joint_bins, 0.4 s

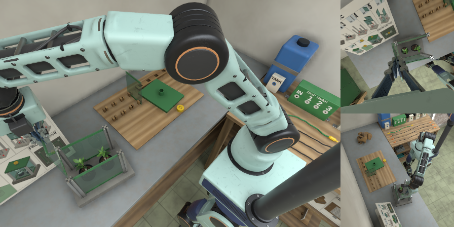R joints -52 39 -7 66 -5 70 60, 475 436 360, 17 -4 -99, -21 -98 0, 3. Torso joints 438. Base. Camera 35 426 869, 39 -48 -78, -73 -69 6

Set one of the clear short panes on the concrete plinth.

128 130 128 135 128 119 129 0 128 128 128 128
